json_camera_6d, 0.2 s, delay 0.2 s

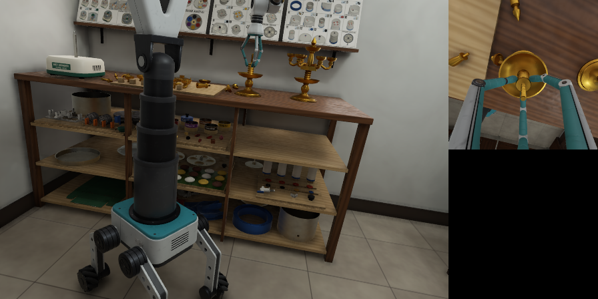R 145 -451 1503, -10 94 33, 93 20 -30, 33, tips 0 -22 200, 19 11 200, -21 12 199. Base. Camera 1016, 10 -94 -33
{"arm": {"position": [0.145, -0.451, 1.503], "rotation": [0.346, -0.278, 0.896, 0.933, 0.203, -0.297], "gripper": 0.033, "thumb": [0.000, -0.022, 0.200], "index": [0.019, 0.011, 0.200], "middle": [-0.021, 0.012, 0.199]}, "base": [0.000, 0.000, 0.000]}

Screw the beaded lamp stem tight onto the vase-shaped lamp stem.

{"arm": {"position": [0.145, -0.451, 1.503], "rotation": [0.346, -0.278, 0.896, 0.933, 0.202, -0.297], "gripper": 0.012, "thumb": [0.000, -0.015, 0.198], "index": [0.008, 0.005, 0.197], "middle": [-0.008, 0.005, 0.197]}, "base": [0.000, 0.000, 0.000]}
